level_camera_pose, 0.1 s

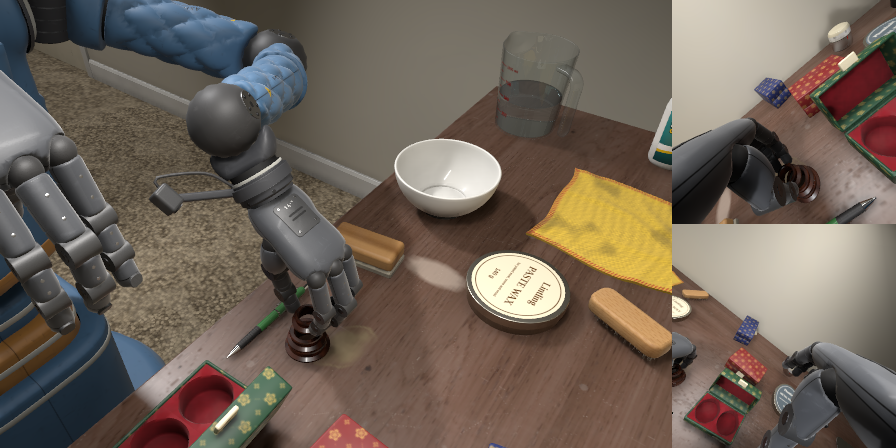R -189 253 285, 0 100 0, 79 0 -61, 96, tips 17 -13 122, 29 106 124, 6 107 125, -18 107 121. L -41 482 426, 1 100 0, -79 0 61, 23, tips 17 -28 123, 25 -68 125, 6 -68 125, -14 -63 121. Camera 539, -1 64 76, 100 2 0
R453563321500600500579500439096t500500500i500500500m500500500r500500500 L490620356501600500421500561023t500500500i500500500m500500500r500500500

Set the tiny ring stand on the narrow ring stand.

L489621356500600500421500561009t501492498i500505499m500502500
